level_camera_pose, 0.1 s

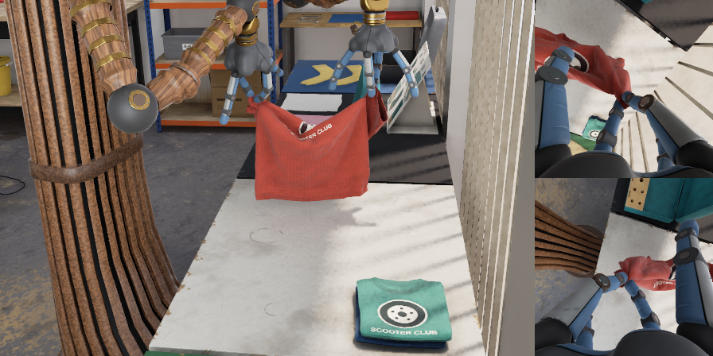R -59 548 1886, 4 93 37, 79 20 -58, 0, tips 0 -4 178, 124 0 174, 0 15 176, -124 0 174. L 270 543 1899, 0 100 0, 40 0 92, 0, tips 0 10 182, 116 0 177, 0 -8 183, -115 0 177. Base. Camera 911, -1 39 92, 100 3 0
R485637721504593537579520442000t500500500i500500500m500500500r500500500 L568636725500600500540500592000t500500500i500500500m500500500r500500500 B500500500

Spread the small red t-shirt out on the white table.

R485637730504591541572526436000t500531476i505500497m500463471r495500496 L570636729500600500535500594000t500462471i499500500m500555455
